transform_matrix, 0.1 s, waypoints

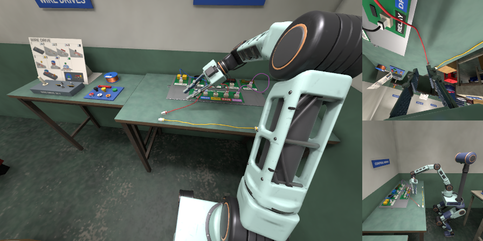R 531 190 929, -14 73 -67, -75 -52 -41, 28. Base. Camera -1 147 1287, 68 11 -73, 16 -99 0
matrix: 0.652 -0.746 -0.135 0.531 -0.447 -0.523 0.726 0.190 -0.612 -0.413 -0.675 0.929; gripper: 0.028
base: 0.000 0.000 0.000

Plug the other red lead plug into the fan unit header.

matrix: 0.416 -0.831 -0.369 0.512 -0.525 -0.551 0.649 0.248 -0.743 -0.076 -0.665 0.909
base: 0.000 0.000 -0.001
